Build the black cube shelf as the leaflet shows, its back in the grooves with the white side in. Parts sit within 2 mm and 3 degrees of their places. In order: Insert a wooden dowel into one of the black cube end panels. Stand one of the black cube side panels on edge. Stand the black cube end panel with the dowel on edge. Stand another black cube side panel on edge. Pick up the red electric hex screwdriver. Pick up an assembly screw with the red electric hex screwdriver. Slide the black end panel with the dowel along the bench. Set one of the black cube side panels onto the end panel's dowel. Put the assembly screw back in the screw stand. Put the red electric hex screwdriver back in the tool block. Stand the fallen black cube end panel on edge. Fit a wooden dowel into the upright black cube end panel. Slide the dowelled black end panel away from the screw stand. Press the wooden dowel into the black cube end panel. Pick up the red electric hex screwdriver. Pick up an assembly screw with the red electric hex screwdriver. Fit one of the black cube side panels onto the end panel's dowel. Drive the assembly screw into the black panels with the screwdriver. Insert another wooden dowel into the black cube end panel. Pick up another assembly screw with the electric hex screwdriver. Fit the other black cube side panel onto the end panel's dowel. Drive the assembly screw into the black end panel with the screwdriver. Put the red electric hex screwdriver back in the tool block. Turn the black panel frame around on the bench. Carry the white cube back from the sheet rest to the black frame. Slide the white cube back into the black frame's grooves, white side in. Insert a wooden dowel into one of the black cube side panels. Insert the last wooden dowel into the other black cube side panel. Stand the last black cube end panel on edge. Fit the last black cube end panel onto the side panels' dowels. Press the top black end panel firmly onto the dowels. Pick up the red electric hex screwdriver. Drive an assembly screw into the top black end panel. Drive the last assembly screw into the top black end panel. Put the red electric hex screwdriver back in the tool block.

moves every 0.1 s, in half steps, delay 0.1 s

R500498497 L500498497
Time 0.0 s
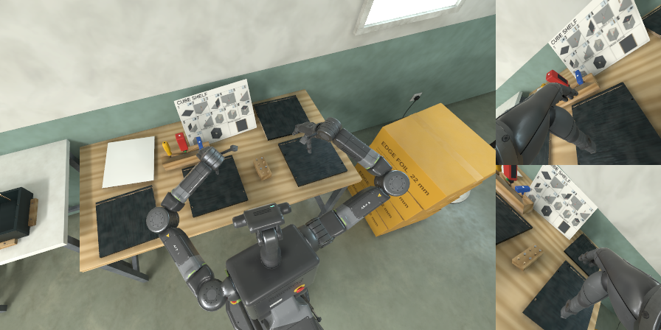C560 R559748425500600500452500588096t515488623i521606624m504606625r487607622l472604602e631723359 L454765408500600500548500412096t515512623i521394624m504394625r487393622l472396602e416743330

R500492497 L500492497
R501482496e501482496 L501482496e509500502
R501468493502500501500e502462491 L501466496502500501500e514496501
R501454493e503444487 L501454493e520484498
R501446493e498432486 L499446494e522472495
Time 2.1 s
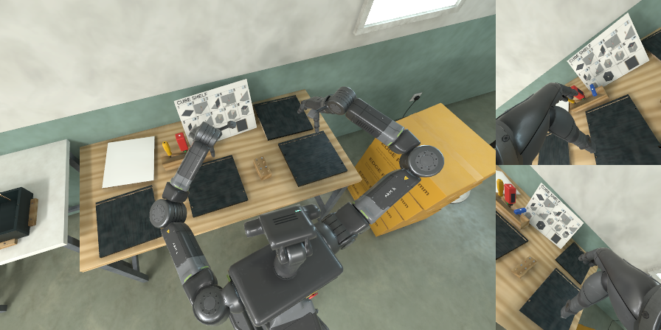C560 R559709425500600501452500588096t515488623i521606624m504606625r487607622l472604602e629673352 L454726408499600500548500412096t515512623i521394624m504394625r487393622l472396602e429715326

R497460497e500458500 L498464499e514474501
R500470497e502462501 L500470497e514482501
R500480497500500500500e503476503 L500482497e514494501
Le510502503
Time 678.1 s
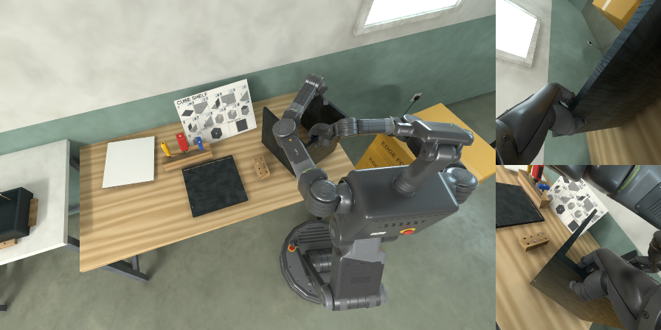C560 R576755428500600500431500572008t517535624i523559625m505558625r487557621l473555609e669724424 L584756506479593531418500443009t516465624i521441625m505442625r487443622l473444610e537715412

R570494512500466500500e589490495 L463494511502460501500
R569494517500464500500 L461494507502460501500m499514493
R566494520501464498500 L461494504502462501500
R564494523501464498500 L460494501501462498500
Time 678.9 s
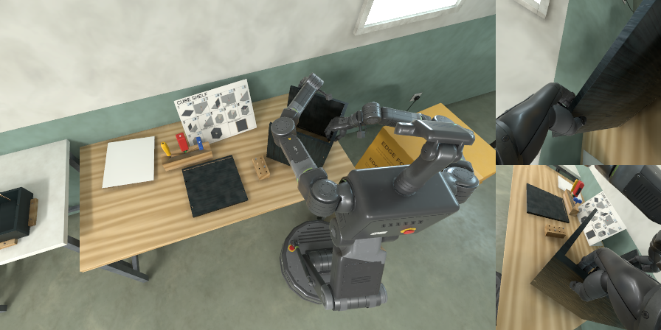C560 R599755436500600499405501531008t517535624i522559625m504558625r487557621l473555609e697722420 L569756508467593517454500411009t516465624i521441625m503442625r487443622l472444610e534713411

R552494537502464501500 L463494485502462501500
R550494540500466500500 L463494483500462500500
R546494542500466500500 L464494481500462500500
R543494545500466500500 L464494478502462501500t505455473r501508497
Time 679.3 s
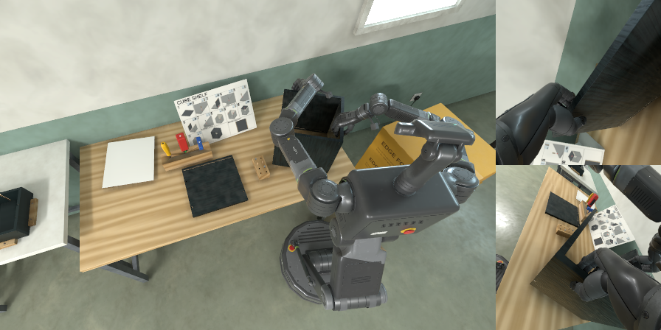C560 R608755442500600499400500508008t517535624i522559625m504558625r487557621l473555609e703721417 L562756505463593508477499403009t516465624i521441625m503442625r487443622l472444610e532713411

R540494545502464501500 L464494474502462501500
R539494547503464500500 L467494471502462501500e491492498
R534494548503464500500 L468494466500460500500
R529494549500464500500 L469494465502462501500
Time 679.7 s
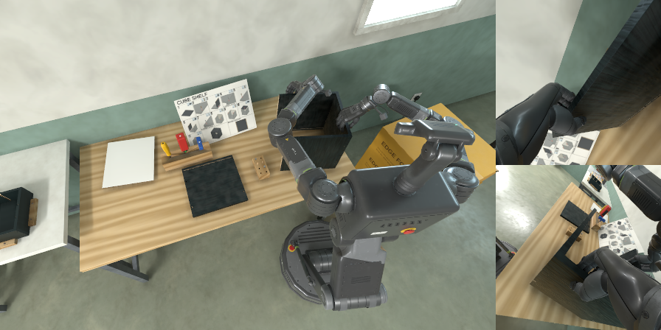C560 R616755451501600499401500483008t517535624i522559625m504558625r487557621l473555609e703721418 L555756500462593499501500400009t516465624i521441625m503442625r487443622l472444610e530713410

R525494551500464500500 L470494463500462500500
R523494552502466501500 L473494463502462501500
R518494545502468501500 L478494464500466500500
R515494538502474501500 L482494468500472500500
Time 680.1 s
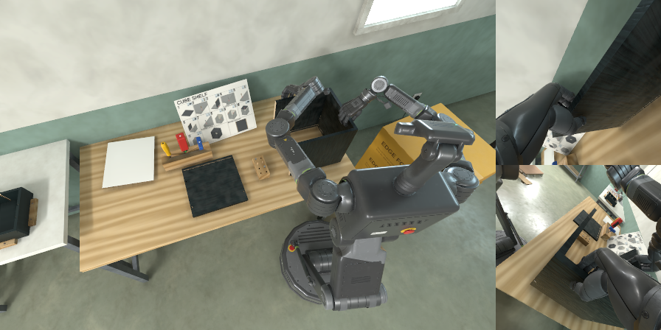C560 R620755460500600499408500460008t517535624i522559625m504558625r487557621l473555609e697720421 L550756493464593490526500403009t516465624i521441625m503442625r487443622l472444610e528712409

R510494529503480500500t502544474m500486494r501492497 L487494474500478500500
R508494522503486500500 L491494480502482501500
L494494488t504455473m502515492l500503499
R503494505500498500500
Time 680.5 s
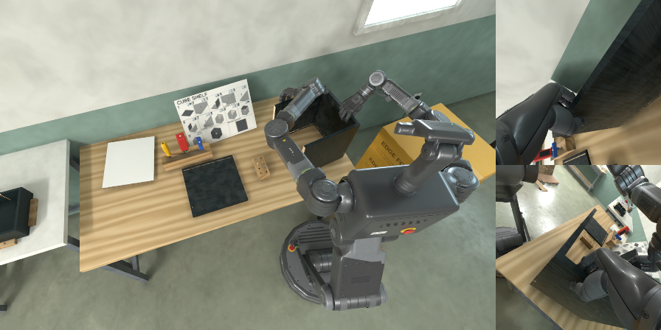C560 R622755465500600500415500448008t516535624i522559625m503558626r487557622l473555609e690718423 L547756489466593485538500408009t516465624i521441625m503442625r487443622l472444610e527713408

hold
hold
hold
R501496498t501524490i498487495m501492497r501496498l501499500 L501496498t501475490i499513495m500507497r501504498l500501500
Rt501500500i500499500m500499500r500499500l501500500 L501498498t500499500i500501500m500501500r500500501l500499500
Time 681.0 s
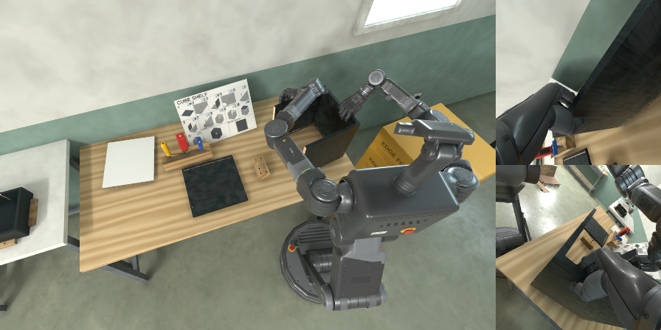C560 R622755466500600499415500447008t516535624i522559625m503558626r487557622l473556609e689717423 L547756488466593485539499408009t516465624i521442625m505442625r487443622l472444609e526713408

R501498498t500499500i501501500m500501500r500501500l500501500 Lt500501500i500499500m500499500r500499500
Rt500499500i501502500m500502500r500502500l500502500 Lt500501500i500498500m500498500r500498500l500498500
Rt500499499m500502499r500502500l500502500 Lt500500499i500498500m500497500r500497499l500497500
Rt500498499i500502499m500502499r500503500l500503500 Lt500500499i500497500m500497500r500497500l500497500
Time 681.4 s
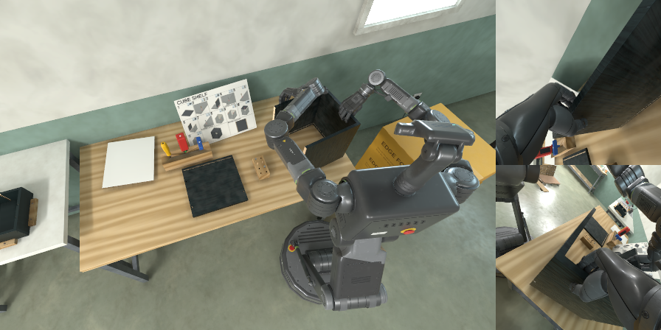C560 R622755465500600500415500448013t516532624i522561625m503560626r487558622l473557609e689717423 L547755488465593485539500408014t516469625i521440625m505441625r488442622l472443609e527713408

Rt499493500i499509500m500509499r500510499l499511500 Lt500506499i500492500m500492500r500491500l501493500
Rt499488501i499516500m501514500r500514499l499512501 Lt500512499i500487500m500487500r500489500l500488500
Ri499512500m501510500l500511500 Lt500511499i500490500m500490500r500489500l500489500
Rt500495500i500503500l500508500 Lt500505500i500495500l500490500
